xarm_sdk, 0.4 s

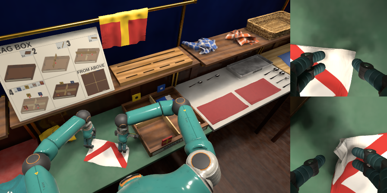R 455 -91 822, 0 1 -100, -80 60 0, 44, tips 0 -31 145, 12 30 147, -12 31 147. L 571 66 821, 1 -1 -100, 80 -60 1, 44, tips 0 31 145, 12 -30 146, -12 -30 147. Base. Camera -80 83 1795, 61 -35 -71, -48 -88 2
right.set_servo_cartesian([454.8, -91.0, 822.0, 179.8, 0.6, -126.8])
right.set_gripper_position(299)
right.move_thumb(0.0, -31.2, 145.5)
right.move_index(11.5, 29.9, 146.8)
right.move_middle(-11.5, 30.6, 146.9)
left.set_servo_cartesian([570.9, 65.5, 821.1, 179.3, -0.1, 53.4])
left.set_gripper_position(297)
left.move_thumb(0.0, 31.0, 145.1)
left.move_index(11.5, -30.1, 146.4)
left.move_middle(-11.5, -30.0, 146.7)
base.move(0.0, 0.0, 0.0)

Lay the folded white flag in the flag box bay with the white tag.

right.set_servo_cartesian([453.6, -93.1, 845.6, 179.7, 0.7, -116.5])
right.set_gripper_position(304)
right.move_thumb(0.0, -31.3, 145.4)
right.move_index(11.5, 30.2, 146.8)
right.move_middle(-11.5, 31.0, 147.0)
left.set_servo_cartesian([542.3, 84.9, 845.5, 179.3, 0.3, 63.7])
left.set_gripper_position(299)
left.move_thumb(0.0, 31.3, 145.1)
left.move_index(11.5, -30.5, 146.4)
left.move_middle(-11.5, -30.3, 146.7)
base.move(0.2, 0.0, 0.0)
